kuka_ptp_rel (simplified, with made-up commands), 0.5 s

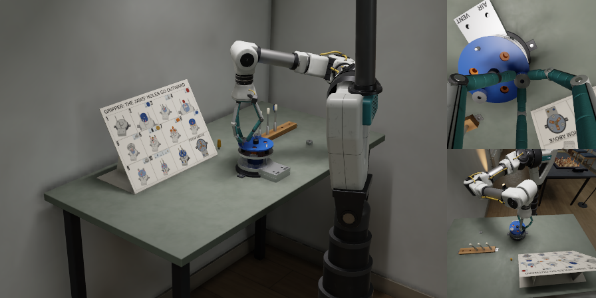R joints 53 73 -40 110 -98 103 -162, 439 -362 125, 0 0 -100, 98 22 0, 19, tips 0 -16 198, 14 8 199, -14 8 198. Torso joints 305. Base. Camera -204 1749 1043, 29 -87 -40, -95 -32 1

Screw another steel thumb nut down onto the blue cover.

PTP_REL {A1 -0.76, A2 0.05, A3 -0.33, A4 -0.02, A5 -0.47, A6 -0.97, A7 -0.09}
GRIP(4.4)
